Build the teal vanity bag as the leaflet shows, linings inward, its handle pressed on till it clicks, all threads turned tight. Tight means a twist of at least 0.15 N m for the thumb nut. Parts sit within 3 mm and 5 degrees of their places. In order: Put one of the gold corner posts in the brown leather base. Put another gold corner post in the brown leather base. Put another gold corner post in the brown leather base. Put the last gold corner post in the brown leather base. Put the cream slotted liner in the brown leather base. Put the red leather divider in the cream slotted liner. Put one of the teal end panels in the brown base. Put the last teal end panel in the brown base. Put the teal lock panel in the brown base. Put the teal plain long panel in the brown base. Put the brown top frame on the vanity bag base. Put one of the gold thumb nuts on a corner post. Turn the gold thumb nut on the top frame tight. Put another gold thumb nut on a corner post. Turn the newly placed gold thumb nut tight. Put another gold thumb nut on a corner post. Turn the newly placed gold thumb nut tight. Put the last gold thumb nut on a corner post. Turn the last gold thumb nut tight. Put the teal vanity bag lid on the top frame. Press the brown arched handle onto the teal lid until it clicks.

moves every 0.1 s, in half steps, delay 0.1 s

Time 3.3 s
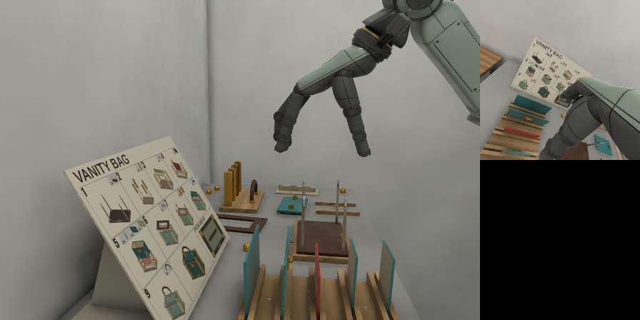C510 R532523404500600500409500542115t519487648i527625649m505626650r484626645e629517407

hold
B500500498
B500500493
B501500486
B501500479
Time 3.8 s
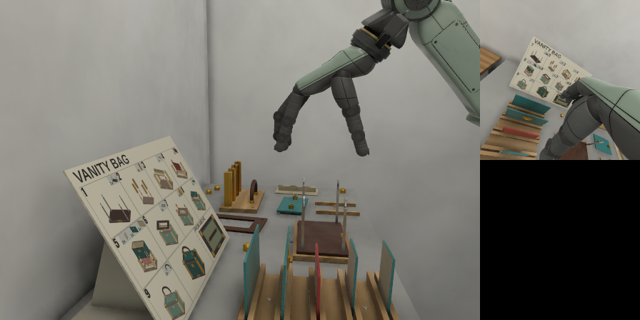C510 R532523407500600500410500544115t519487648i527625649m505626650r484626645e629517409

R499500503 B501500472
B502500466
B503500460
R499500503 B502500455
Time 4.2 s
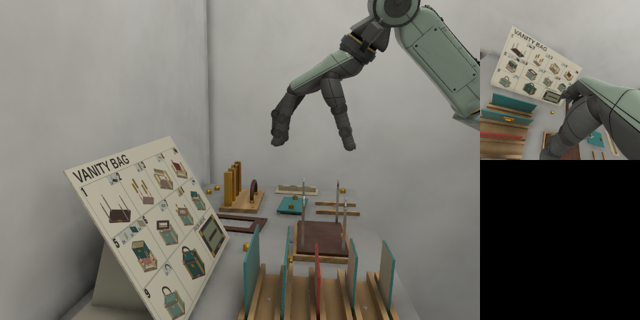C510 R532523423500600500414500551115t519487648i527625649m505626650r484626645e628517415

B502500450
B503500446
B503500442
R501500501 B503500438
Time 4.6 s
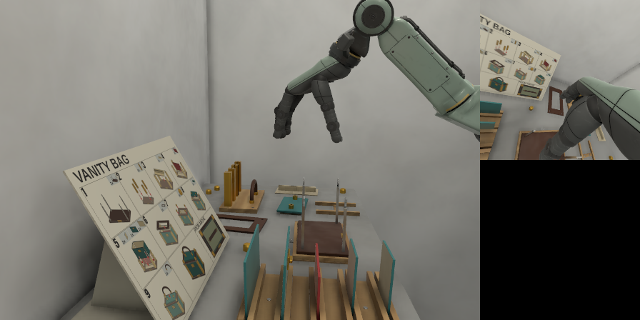C510 R535523452500600500423500564115t519487648i527625649m505626650r484626645e629517428

B503500436
R501500501 B504500435
B504500434
B504500433
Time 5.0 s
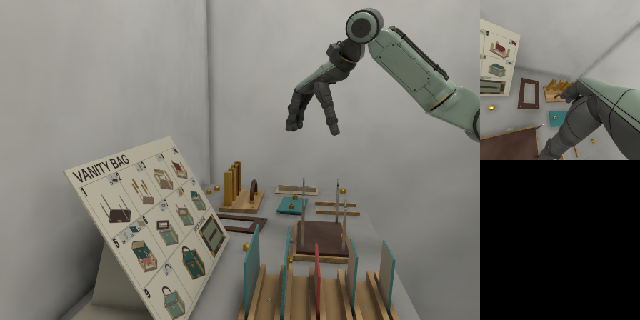C510 R546523487500600500438500578115t519487648i527625649m505626650r484626645e633517444

B503500433
B503500434
B503500436
B503500439
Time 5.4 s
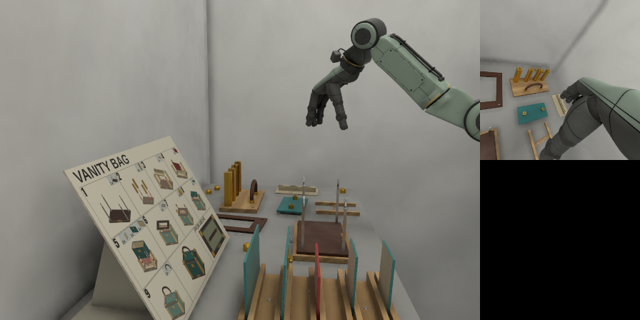C510 R564523520500600500455500589115t519487648i527625649m505626650r484626645e641517460

B503500442
B503500446
B503500451
B503500456
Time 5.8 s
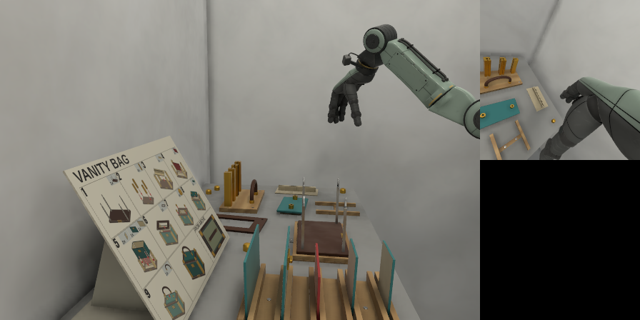C510 R587523547500600500473500596115t519487648i527625649m505626650r484626645e652517475

B502500461
R498500498 B502500466
B501500473
B501500480
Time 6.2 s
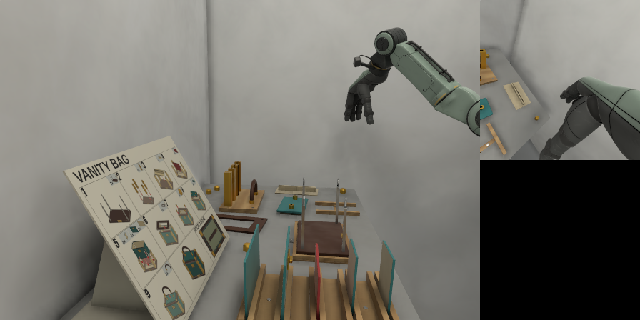C510 R600523559500600500483500599115t519487648i527625649m505626650r484626645e657517480

B501500486
R498498498 B501500493
R498500500 B502500501
R498500500 B507500511
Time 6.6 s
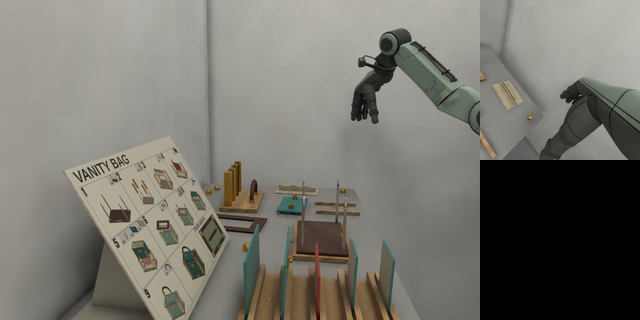C510 R605523563500600500486500599115t519487648i527625649m505626650r484626645e660517483

B513500521
R498502502 B520501530
B526501538
R498502502 B531501544
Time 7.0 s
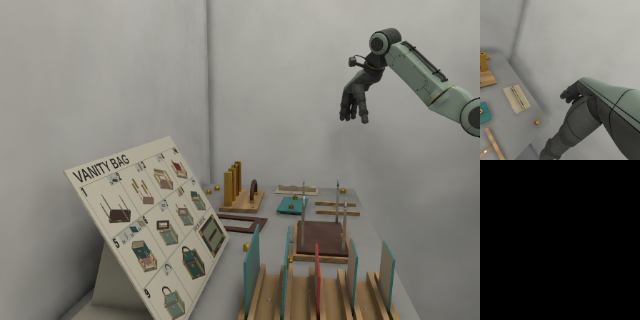C510 R593523561500600500479500598115t519487648i527625649m505626650r484626645e655517485

B535502550
R498500500 B539502557
B541502560
B542502562
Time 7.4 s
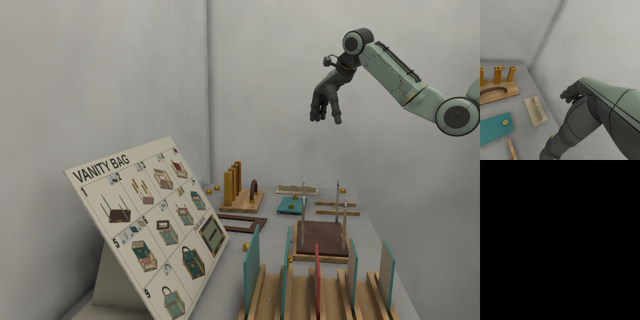C510 R563523555500600500461500592115t519487648i527625649m505626650r484626645e637517493

R498500499 B542502563
B542502561
B540502558
B536502554
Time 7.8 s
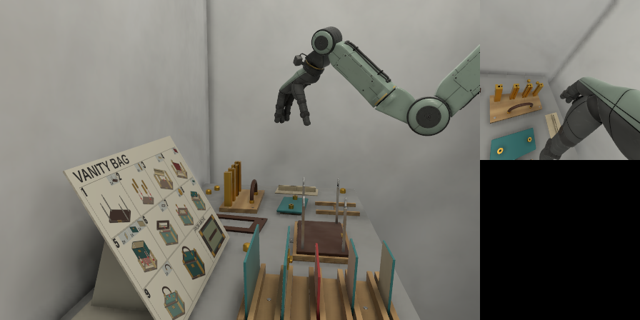C510 R538523545500600500446500584115t519487648i527625649m505626650r484626645e624517496

B532502548
B527502540
R503498500 B522501531
B516501522
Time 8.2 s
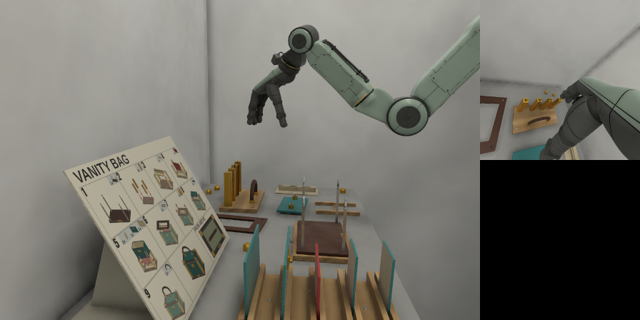C510 R517523533500600500434500575115t519487648i527625649m505626650r484626645e607517497

R503498502 B510501514
R503498502
R504498501
hold
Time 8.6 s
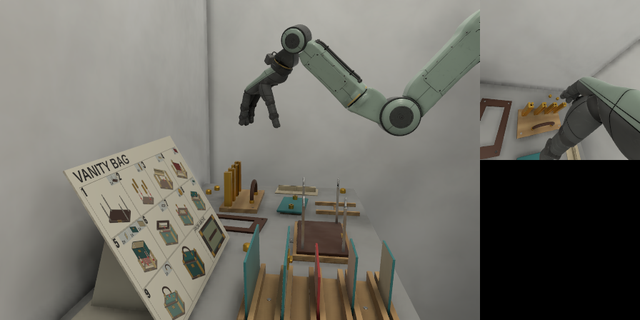C510 R514523531500600500432500574115t519487648i527625649m505626650r484626645e605517497

hold
hold
hold
hold
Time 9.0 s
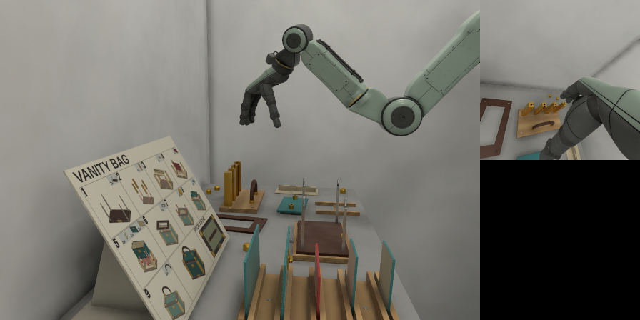C510 R514523531500600500432500574115t519487648i527625649m505626650r484626645e605517497

hold
E504500
E523500
E554500
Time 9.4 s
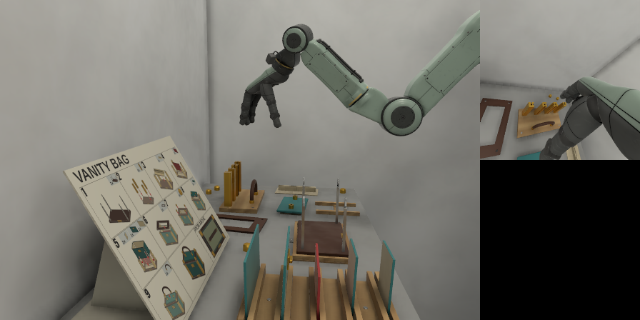C510 R514523531500600500432500573115t519487648i527625649m505626650r484626645e605517497

E586500
E608500
E614500
E602500
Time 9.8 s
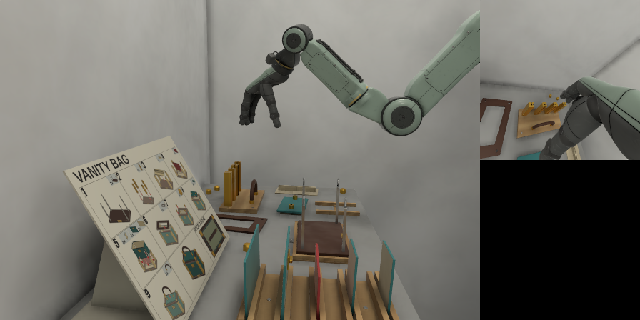C510 R514523531500600500432500573115t519487648i527625649m505626650r484626645e605517497

E573500
hold
hold
hold
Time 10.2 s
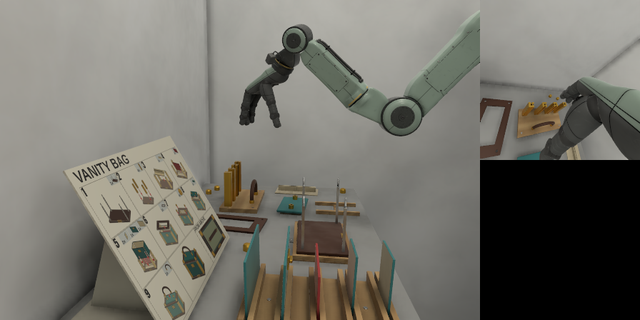C510 R514523531500600500432500573115t519487648i527625649m505626650r484626645e605517497

hold
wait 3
Rm500499500
Ri498500500m500482499r500490501
Ri495500500m500452485r500456495
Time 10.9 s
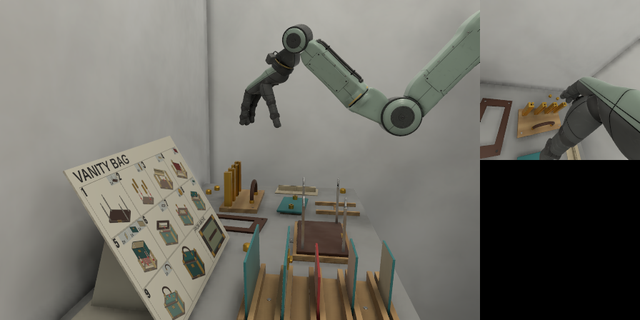C510 R514523531500600500432500573115t519487648i527625649m505621650r484624646e605517497

Ri493500499m502436458r502427464
Rm503449445r503438441
Rm503476457r503469446
hold
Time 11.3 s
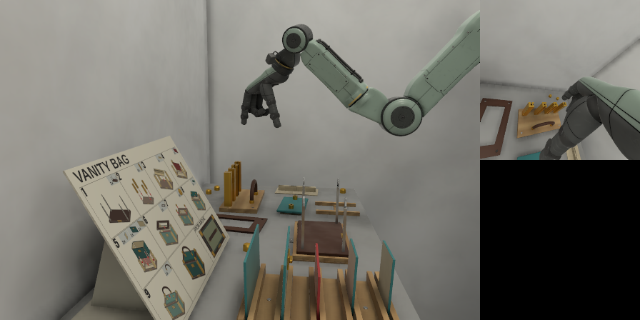C510 R514523531500600500432500574084t519487647i520625648m507555602r486550600e605517497

Rm500499494r500498491
Rr500500494
R499502504500498500500t500502501i500491502
R496508513500494500500t500506501i500487502
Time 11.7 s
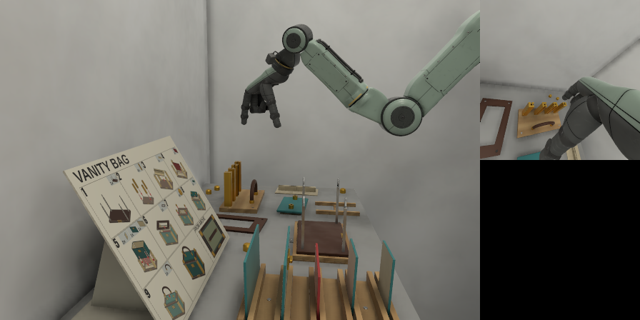C510 R514523531500600500432500573082t520487648i520623649m508553590r487548580e605517497

R489520529500490500500t500509501i500486501
R481534550500482500500t500511501i500488500
R476542568500474500500t500509501i500490500
R473548574500472502500t500506499i500490500
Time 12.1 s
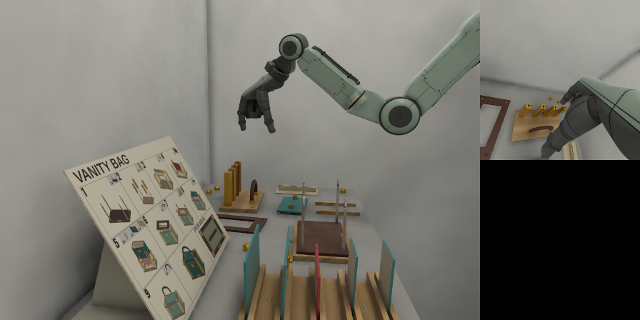C510 R511529539501600500424501565062t520498650i520607650m508553590r487548580e606517501

R470552579500470502500t500505498i500489500
R471554581500470502500t500507499i500489500
R472552579498470502500t499509500i499489500
R474550576498472502500t500510500i500489500
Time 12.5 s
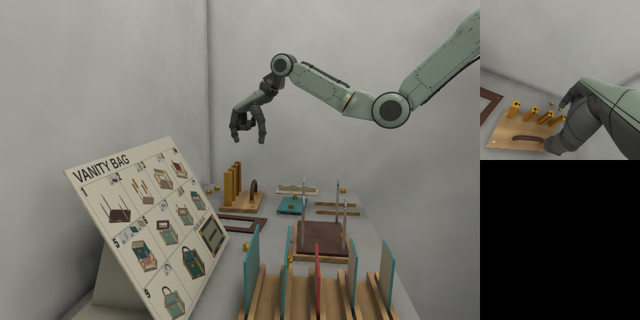C510 R504542559501600499410501544046t520507649i520592650m508553590r487548580e605512514

R473546572501472504500t500511500i500495500
R475540564503476504500t500511500i500496500
R480534557500480502500t500511500
R485528548500482502500t500501500i500499500
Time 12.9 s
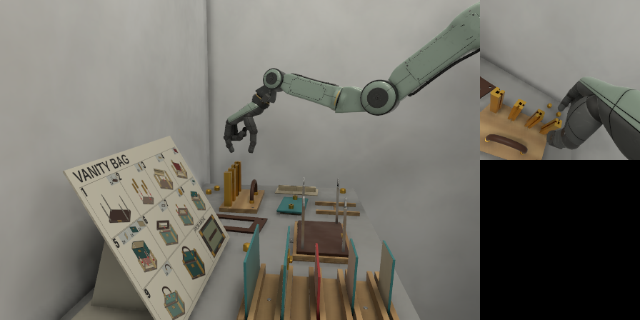C510 R498551573501600499404501526029t519521649i520586650m508553590r487548580e601503525

R486522535501486504500t501512498i502485497m500500498r500501499
R492514520500492502500t500501500i500499500m500500499r500501500
Rt500503500
R500500500502500502500t500500501m500500501r500500501
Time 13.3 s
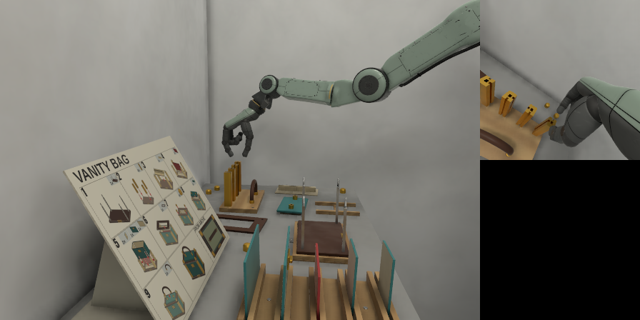C510 R497555578501600499402501519021t520526648i521580649m508553589r487549579e598497530

Rt500502500
R500498500
hold
hold
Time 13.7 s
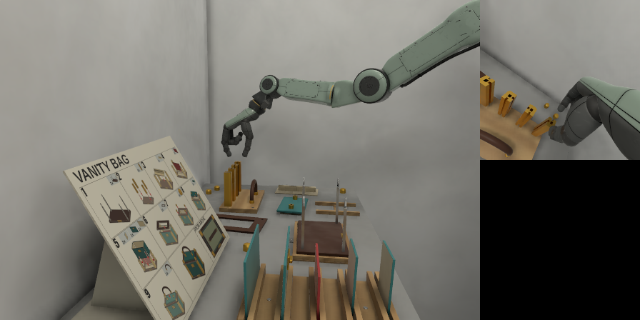C510 R496554578500600500402500520022t520527648i520584650m508553589r487549580e599497529

hold
R502514502
R503528504
R502534502500502500500
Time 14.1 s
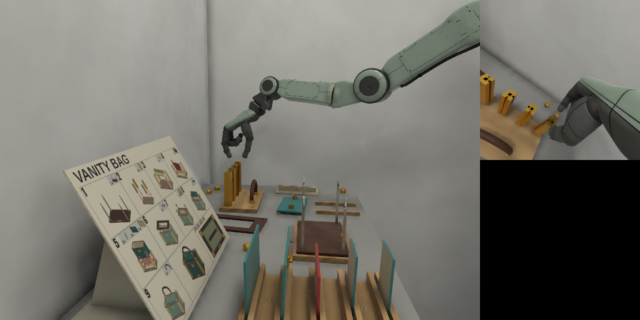C510 R497558578500600500402500520022t520527648i520584650m508553590r487549580e599497529

R502534502
R502536500
R500530500
R500518500
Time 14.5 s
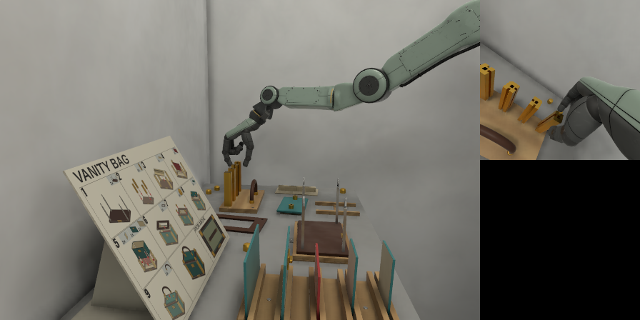C510 R497565579500600500402500520022t520527648i520584650m508553590r487549580e598497530

hold
R500500500
hold
Rt500501500i500498500
Rt499504500i500495500
Ri500495500
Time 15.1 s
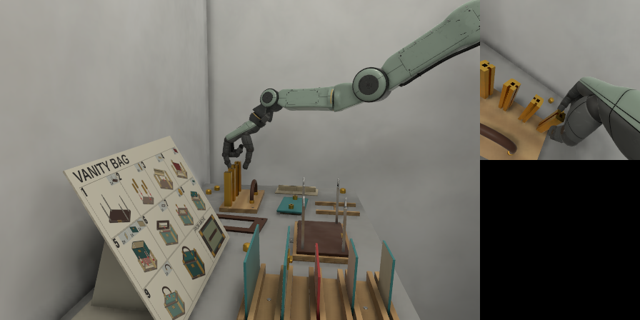C510 R497566579500600500402500520020t520529648i520583650m508553589r487549580e598497530

Rt500504500i500495500
Rt500504500i500495500
Ri500495500
Rt500504500i501495500
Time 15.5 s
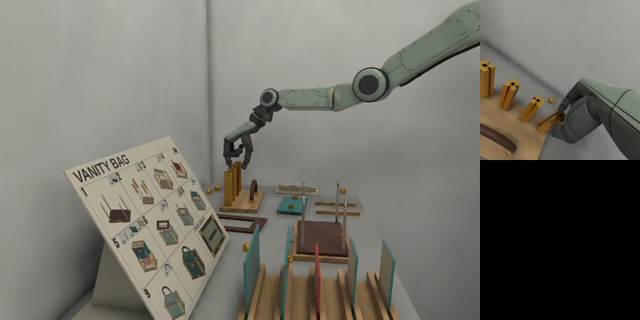C510 R497566579500600500402500520013t519533648i521577650m508553589r487549580e598497530

Rt500504500i501494500
Rt500504500i501495500
Rt500502500i500497499
Rt501508498i501492497m500500497r500500497
